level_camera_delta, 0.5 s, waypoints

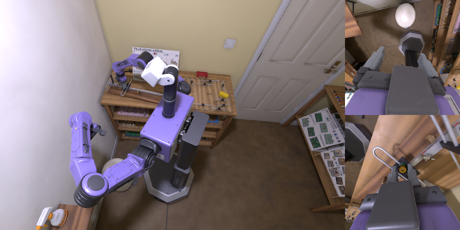R -355 1127 1037, 0 100 0, -67 0 75, 29. L -380 911 421, 0 100 0, 41 0 91, 94. Base. Camera 1233, 5 83 55, 100 -6 0

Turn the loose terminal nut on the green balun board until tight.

R500499500500351500500 L500500500 B500500500
